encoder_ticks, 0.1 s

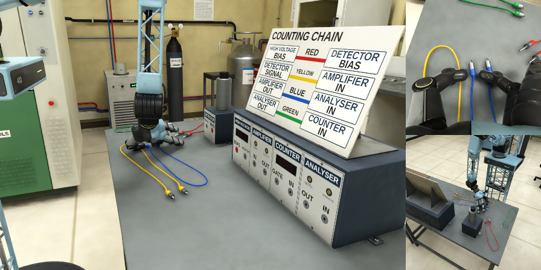R joints -1 58 -8 127 -88 -50 72, 507 134 11, 1 69 -73, 98 13 13, 22, tips 0 -24 157, 30 122 159, 0 21 160, -30 122 159. Torso joints 655. Camera 442 -917 418, 24 91 -33, 97 -26 0
2039,2711,1955,3496,1044,1476,2862,22,0,-24,157,30,122,159,0,21,160,-30,122,159,655

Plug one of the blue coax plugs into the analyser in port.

2040,2711,1955,3496,1046,1475,2858,21,0,-23,159,30,125,156,0,20,160,-30,125,156,655
